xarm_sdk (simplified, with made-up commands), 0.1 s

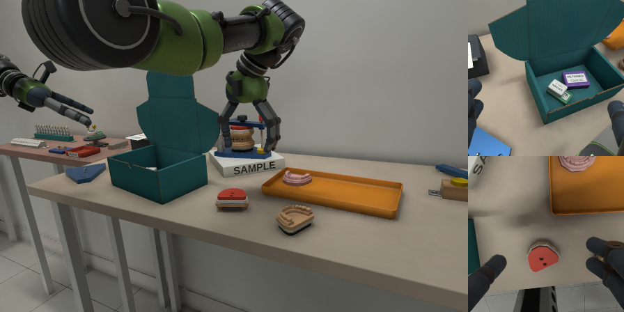R 388 -326 130, -2 1 -100, -37 -93 0, 83, tips 0 -51 146, 12 50 147, -12 50 147. L 441 87 189, 46 -68 -57, -83 -56 0, 126, tips 0 75 145, 12 -74 147, -12 -74 147. Base. Camera -229 -404 287, 94 17 -29, 16 -99 -6
right.set_servo_cartesian([387.6, -326.0, 129.9, 179.9, 1.2, -21.5])
right.set_gripper_position(563)
right.move_thumb(0.0, -50.9, 145.6)
right.move_index(11.5, 49.7, 146.8)
right.move_middle(-11.5, 49.7, 146.6)
left.set_servo_cartesian([441.2, 87.4, 188.9, 179.8, -55.2, -55.8])
left.set_gripper_position(850)
left.move_thumb(0.0, 75.2, 145.4)
left.move_index(11.5, -74.1, 146.5)
left.move_middle(-11.5, -74.1, 146.5)
base.move(0.0, 0.0, 0.0)

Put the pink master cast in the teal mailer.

right.set_servo_cartesian([420.6, -382.7, 110.2, 179.5, -0.5, -22.0])
right.set_gripper_position(567)
right.move_thumb(0.0, -51.1, 145.6)
right.move_index(11.5, 50.0, 146.8)
right.move_middle(-11.5, 50.0, 146.5)
left.set_servo_cartesian([440.9, 87.2, 189.0, 179.9, -55.3, -55.9])
